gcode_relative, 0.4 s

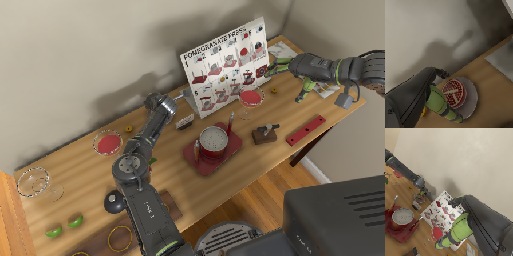R 429 -188 388, 28 17 -95, 81 50 32, 96, tips 15 -9 124, 24 103 125, 7 103 125, -10 40 66, -21 39 59. L 710 149 52, 10 3 -99, -96 -26 -11, 96, tips 15 12 123, 24 -106 124, 6 -107 125, -10 -40 66, -22 -39 59. Base. Camera 96 190 915, 48 -15 -87, -33 -94 -2

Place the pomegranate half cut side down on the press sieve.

T1 G91 G1 X0.0 Y0.0 Z0.0 A0.0 B0.0 C0.0 S95.6
T2 G91 G1 X-0.4 Y-0.4 Z-6.8
T2 M100 (thumb) -0.5 -2.2 0.4
T2 M100 (index) 0.0 1.5 0.5
T2 M100 (middle) 0.0 1.6 0.0
